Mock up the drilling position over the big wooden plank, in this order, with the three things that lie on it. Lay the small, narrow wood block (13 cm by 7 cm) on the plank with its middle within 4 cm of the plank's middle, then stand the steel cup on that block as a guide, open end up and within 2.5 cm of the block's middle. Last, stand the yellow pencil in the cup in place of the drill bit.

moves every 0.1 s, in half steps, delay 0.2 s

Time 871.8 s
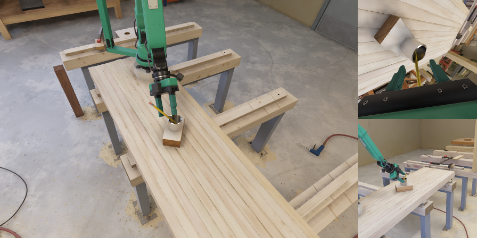C548 R496649392519568429571441462070

R487448547
R483424561
R484402562
R485394554
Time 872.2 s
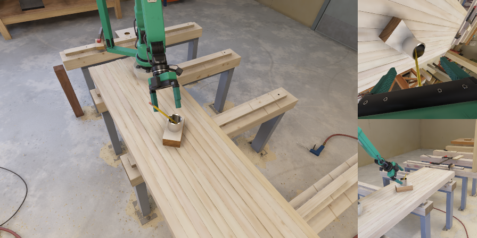C548 R494644397519568429571441462110

R489406540
R493428526
R497458515
R498480507
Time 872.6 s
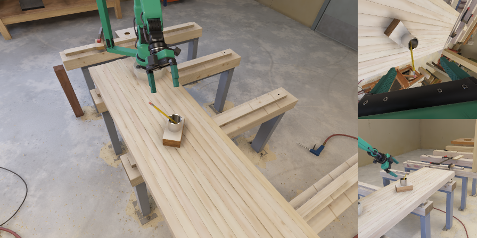C548 R492627405519568429571441462110

hold
hold
hold
hold
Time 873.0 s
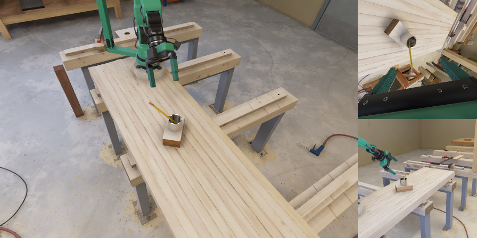C548 R492624407519568429571441462110

hold
hold
hold
hold
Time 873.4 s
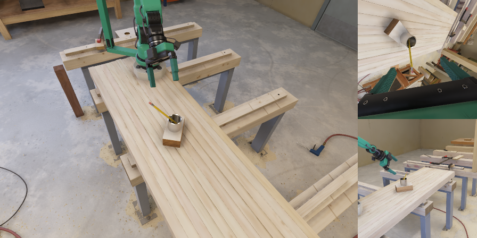C548 R492624407519568429571441462110

hold
hold
hold
hold
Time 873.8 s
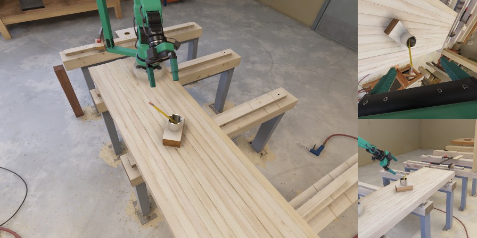C548 R492624407519568429571441462110

done
